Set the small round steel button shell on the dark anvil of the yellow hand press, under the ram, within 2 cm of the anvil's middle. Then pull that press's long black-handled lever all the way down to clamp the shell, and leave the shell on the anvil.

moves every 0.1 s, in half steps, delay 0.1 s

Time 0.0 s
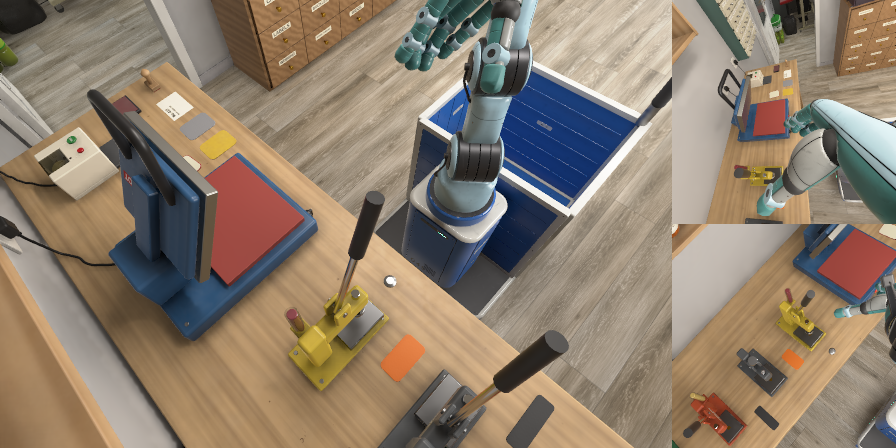C562 R522579343457567440449536578114t518487647i525624648m505625649r485625645l467623622e575594443

hold
Rm500498500
Ri497500500m500477498r500488501l500497501
Ri495500500m500448482r500451492l502474508
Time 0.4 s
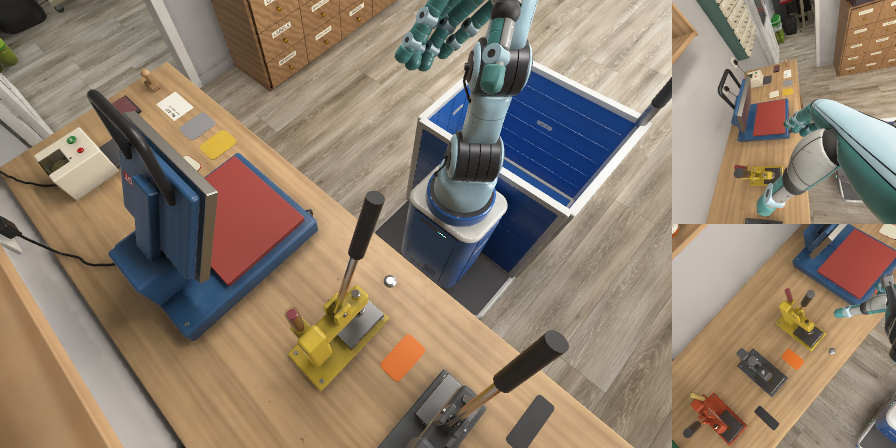C562 R522579343457567440449537578114t518487647i524624648m505618649r485623645l467622623e575594443

Ri494500499m502436454r502430465l507437495
Rm503453449r503440437l509428462
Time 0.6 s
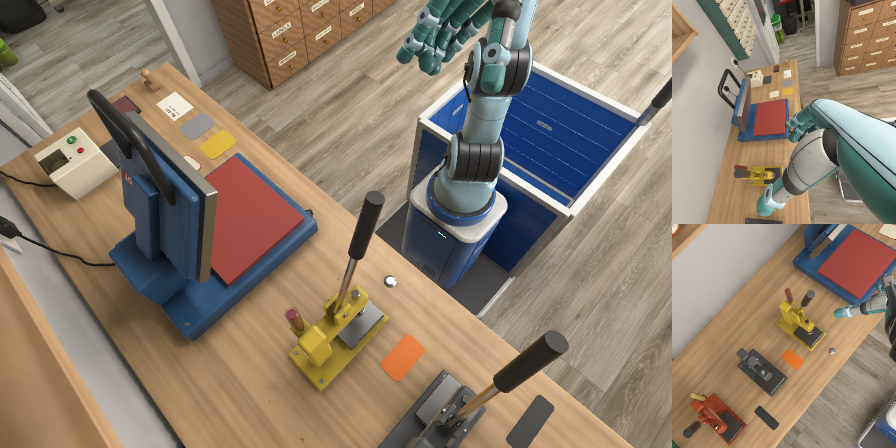C562 R522579343457567440449537578099t518487647i521623648m504585639r485591642l468606628e575594443

Rm502480464r503472444l506453446
Rl502486457
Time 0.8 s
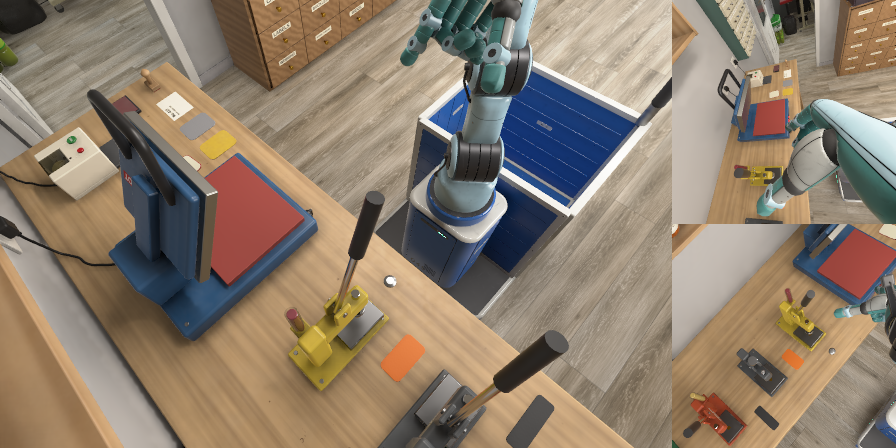C562 R522579343457567440449537578081t518487647i519619649m507553597r488547587l475545592e575594443

Rm500499492l499502481
Ri499501500m500500494l500501493
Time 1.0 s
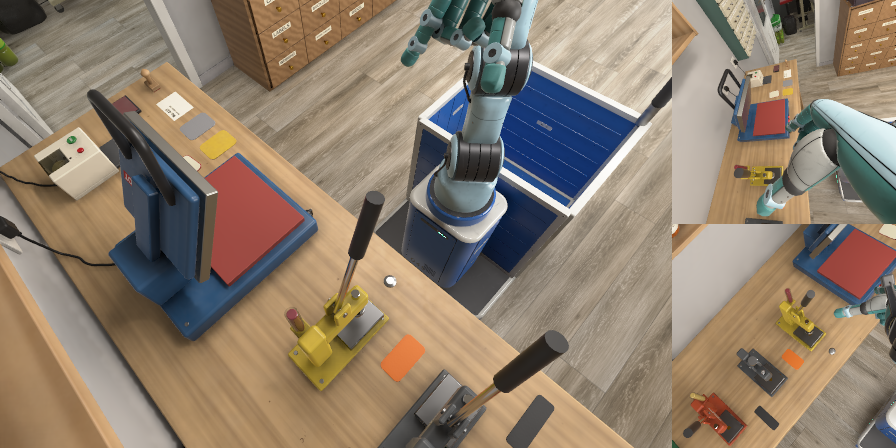C562 R522579343457567440449537578081t518487647i519619649m507552593r488547579l474545574e575594443

R500512500t500503501i499498500l501501496
R500532500502496502500t500507501i500494500l501500498
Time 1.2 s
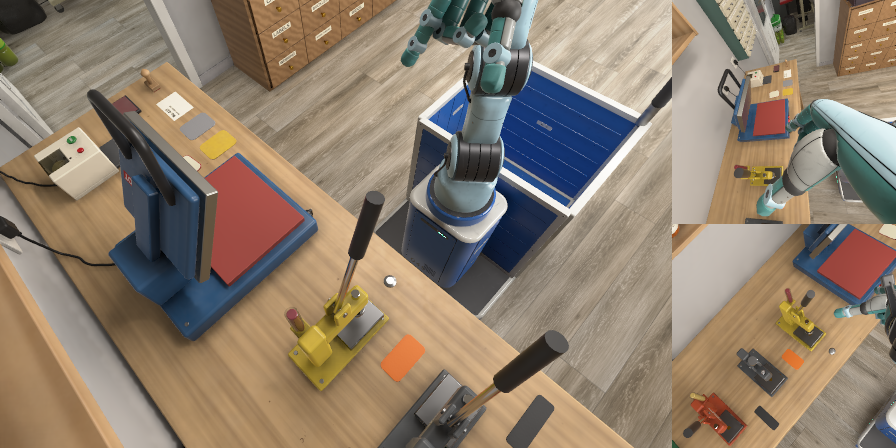C562 R522579343457567440449537578081t518487647i518619649m507552589r488547579l474546572e575594443

R500560500501494506500t500510501i500491500
R500584502501492508500t500511500i500490499
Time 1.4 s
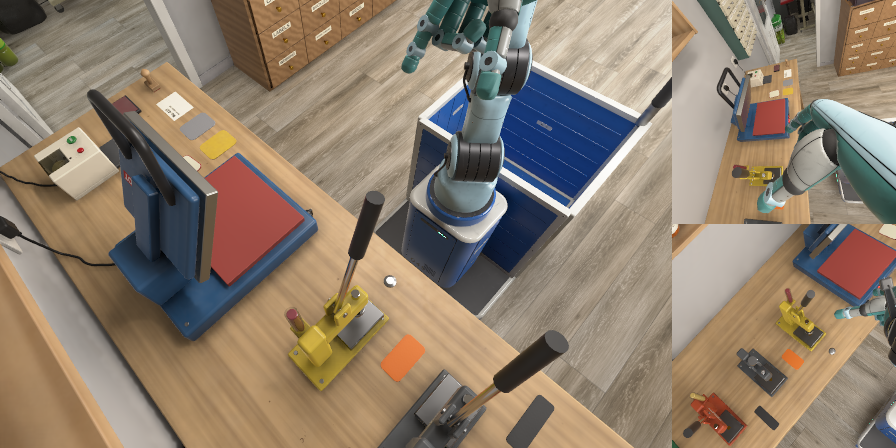C562 R522584343457567440447535577070t518494648i518613650m507552588r488547579l475546571e575595446

R502606502503490508500t500510500i500490500
R502618502503488508500t500511500i500490498
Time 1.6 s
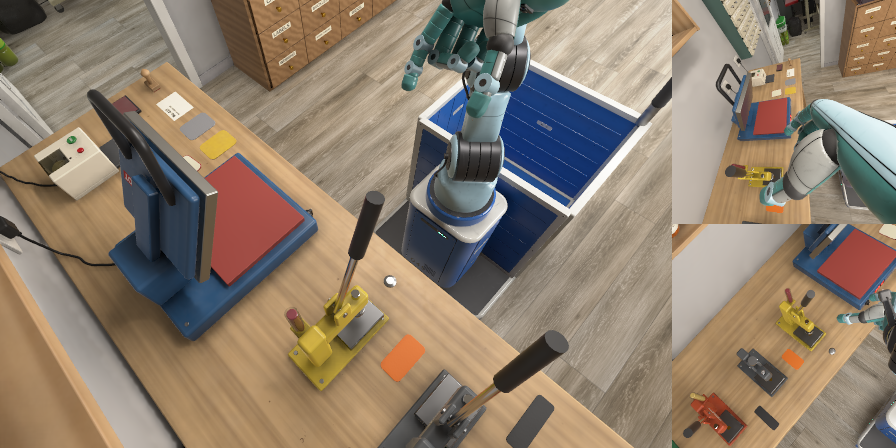C562 R522593343456566439444533576060t518501648i518606649m507552588r488547579l475546571e575597452

R500624502505488509500t500510499i500490492
R500624502505488509500t500510495i500490486
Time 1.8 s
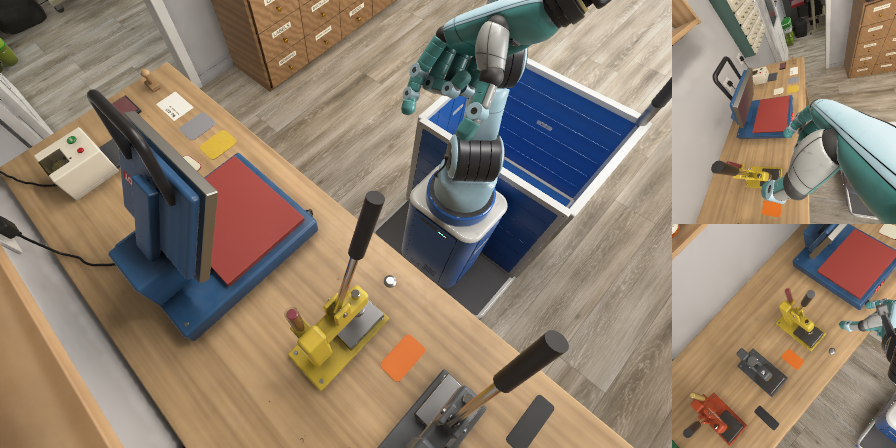C562 R522604343457565438440531574050t518508648i518598647m507552588r488547579l475546571e574599458

R500626502507488507500t500511488i501491483
R502624502507488507500t500511483i501491488
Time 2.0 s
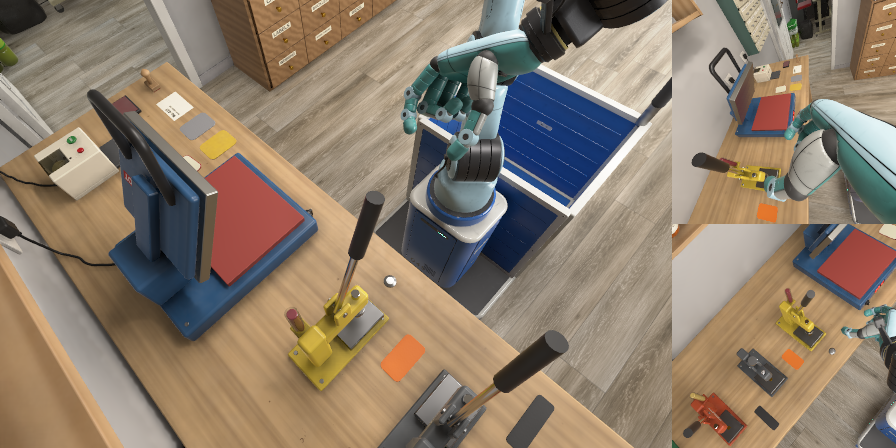C562 R522615343457565437437528572039t518515643i518591635m507552588r488547579l475546571e574601462

R500626500507488507500t501508485i501496494
R500626500509488505500i501496499
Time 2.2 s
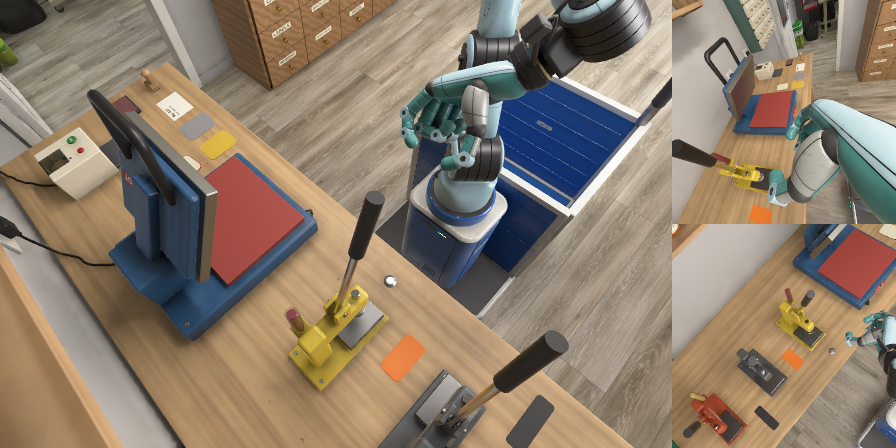C562 R522624343457565437434525571031t519521634i519587630m507552588r488547579l475546571e574602464

R500626500509488505500t501504497
R500624500511486506500
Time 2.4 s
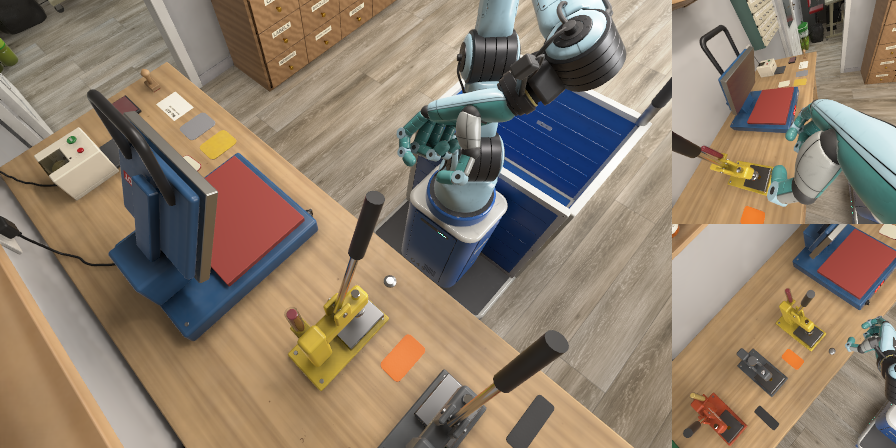C562 R522638342459566437430521569028t519523628i520585630m507552588r488547579l475546571e574604467

R500624500512486504500t500503500
R498624498512488504500t499498501i500499499
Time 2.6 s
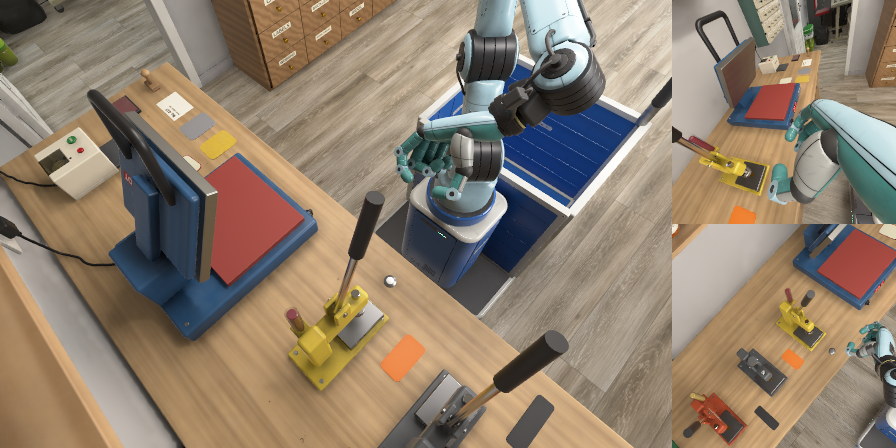C562 R522649342460567438427517566025t520525628i520585630m507552588r488547579l475546571e574605468

R497624495514488504500t500501500i499500500
R495624491516488504500
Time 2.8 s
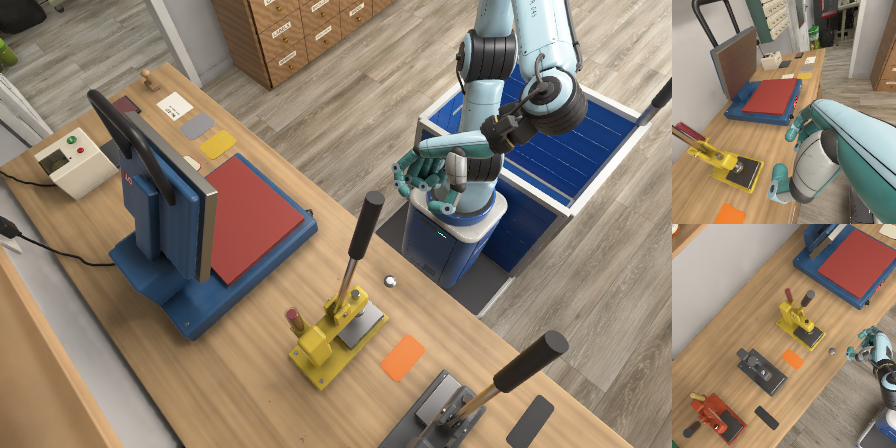C562 R521661342461569439425514564026t519524629i520584629m507552588r488547579l475546571e574605467

R493622489518486503500i500501500e510496459
R490622484518486501500e512494447
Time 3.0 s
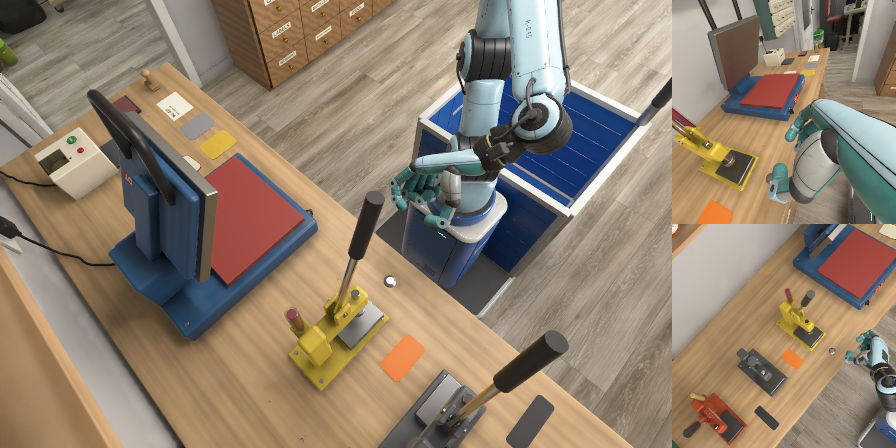C562 R521672341463572441422510562024t520526628i520585630m507552588r488547579l475546571e574604463

R487618480520486499500e511496435
R484610471522486499500e510492419
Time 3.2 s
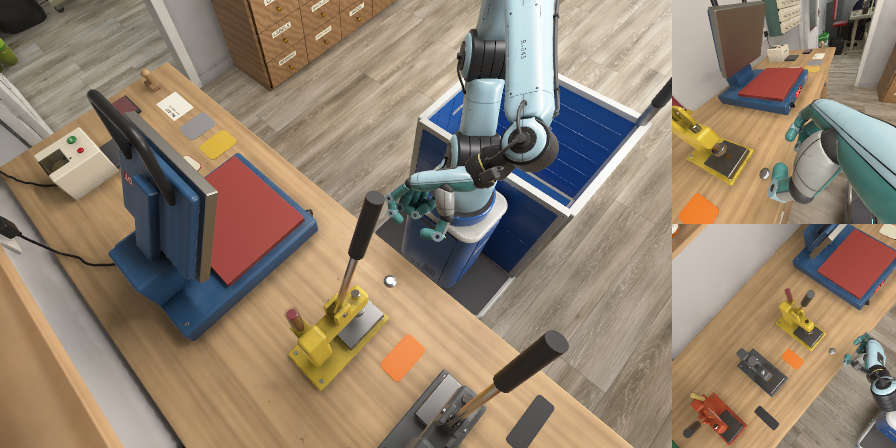C562 R520683339465575444419506559025t520526628i520585629m507552588r488547579l475546571e575603458

R480592467520488499500
R480572467516490498500
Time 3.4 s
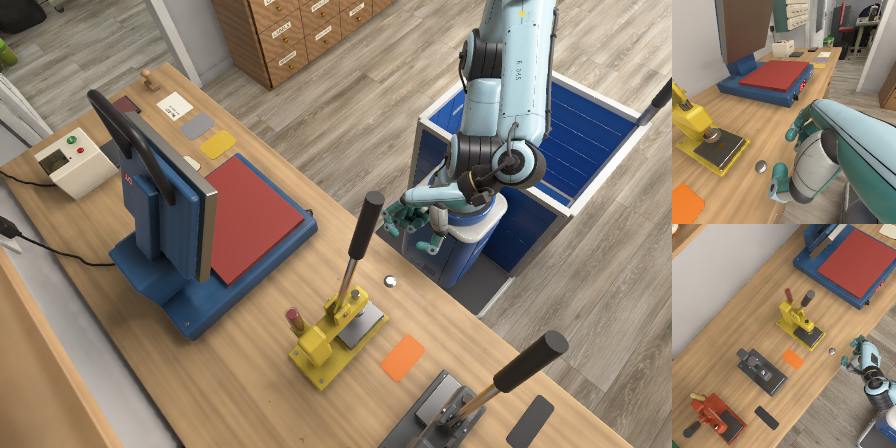C562 R518692337468579448417502556025t520526628i520585629m507552588r488547579l475546571e576602450

R484546473512494500500
hold
